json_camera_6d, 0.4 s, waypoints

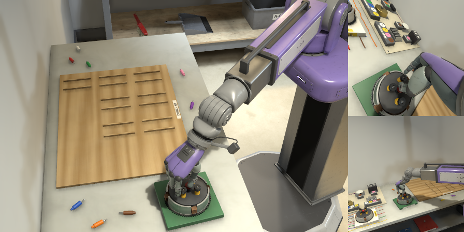R 27 192 1125, 0 73 68, -77 44 -47, 11, tips 15 26 122, 15 69 123, 6 35 85, -8 30 75, -18 32 66. Base. Camera 1847, 0 -74 -67
{"arm": {"position": [0.027, 0.192, 1.125], "rotation": [0.641, 0.524, -0.561, -0.768, 0.439, -0.467], "gripper": 0.011, "thumb": [0.015, 0.026, 0.122], "index": [0.015, 0.069, 0.123], "middle": [0.006, 0.035, 0.085], "ring": [-0.008, 0.030, 0.075], "little": [-0.018, 0.032, 0.066]}, "base": [0.000, 0.000, 0.000]}

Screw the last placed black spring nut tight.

{"arm": {"position": [0.026, 0.192, 1.124], "rotation": [0.998, -0.042, 0.055, 0.069, 0.670, -0.739], "gripper": 0.012, "thumb": [0.015, 0.025, 0.122], "index": [0.015, 0.069, 0.123], "middle": [0.006, 0.036, 0.087], "ring": [-0.008, 0.031, 0.077], "little": [-0.018, 0.033, 0.070]}, "base": [0.000, 0.000, 0.000]}
